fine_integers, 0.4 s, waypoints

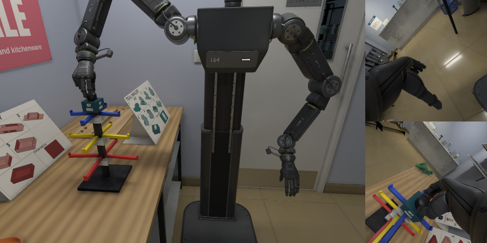R 270 -509 1172, 0 0 -100, 99 16 0, 24, tips 14 22 104, 19 59 105, 4 58 105, -9 36 47, -18 35 43. L 171 267 716, 0 0 -100, -100 0 0, 81, tips 13 10 103, 18 -89 104, 3 -90 105, -11 -90 102, -24 -88 86. Base. Camera 1001 -115 1386, -92 -8 -39, -8 100 -2
26996,-50948,117199,20387,23891,60,2412,1417,2192,10404,1894,5922,10517,381,5805,10493,-858,3585,4678,-1833,3515,4265,17071,26677,71628,22210,-22202,-24,8060,1262,1036,10329,1774,-8903,10426,336,-8953,10525,-1055,-9010,10210,-2367,-8787,8574,0,0,0

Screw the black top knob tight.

26844,-50828,117238,20414,23891,-28,2784,1389,2035,10420,1916,6056,10526,368,6045,10538,-868,3605,4651,-1781,3440,4341,17044,26741,71614,22202,-22197,-24,8060,1260,1030,10331,1775,-8900,10427,336,-8949,10526,-1057,-9013,10209,-2368,-8785,8576,-11,1,-1
